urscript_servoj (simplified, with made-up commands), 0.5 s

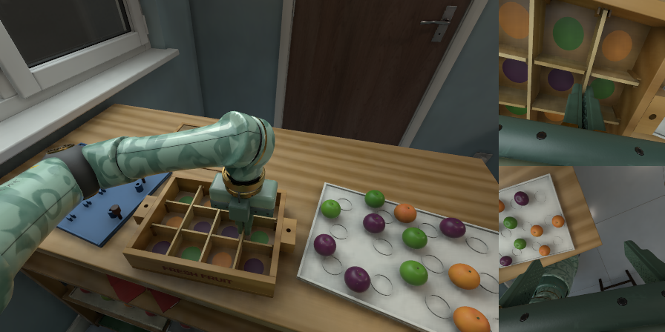R joints 136 52 -99 76 -131 143 148, 542 -384 303, 0 0 -100, 0 -100 0, 110. L joints 76 41 -64 119 124 -133 -46, 449 171 43, -2 -1 -100, 25 -97 0, 3. Torso joints 215. Base. Head 26 41. Camera 198 37 456, 68 33 -66, 44 -90 0
right: servoj([2.3807, 0.9153, -1.7362, 1.3302, -2.2852, 2.5028, 2.5910])
right: rq_move(0)
left: servoj([1.3192, 0.7193, -1.1219, 2.0769, 2.1663, -2.3188, -0.7947])
left: rq_move(249)
set_torso([0.215])
set_base([0.000, 0.000, 0.0000])
set_head([0.4550, 0.7179])

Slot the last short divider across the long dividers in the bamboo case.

left: servoj([1.3134, 0.7188, -1.1206, 2.0786, 2.1555, -2.3167, -0.7962])
left: rq_move(218)
